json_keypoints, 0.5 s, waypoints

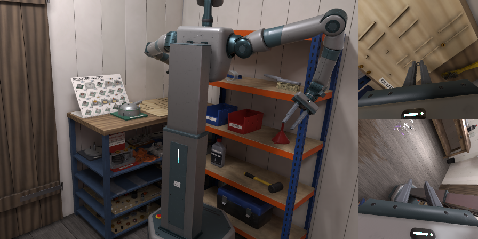R 16 -529 1044, -64 30 -71, -31 74 60, 42. L 612 569 943, 1 1 -100, 68 73 1, 13. Base. Camera -1514 -884 1470, 80 53 -28, 56 -82 4
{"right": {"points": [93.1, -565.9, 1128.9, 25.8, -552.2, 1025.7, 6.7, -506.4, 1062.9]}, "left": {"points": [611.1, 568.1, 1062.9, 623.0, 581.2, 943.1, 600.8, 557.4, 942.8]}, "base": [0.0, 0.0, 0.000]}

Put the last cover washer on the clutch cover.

{"right": {"points": [93.3, -565.9, 1128.9, 26.2, -552.5, 1025.5, 6.8, -506.3, 1063.0]}, "left": {"points": [420.7, 566.5, 1103.8, 427.2, 573.9, 983.8, 413.0, 559.9, 983.8]}, "base": [0.1, 0.0, 0.000]}
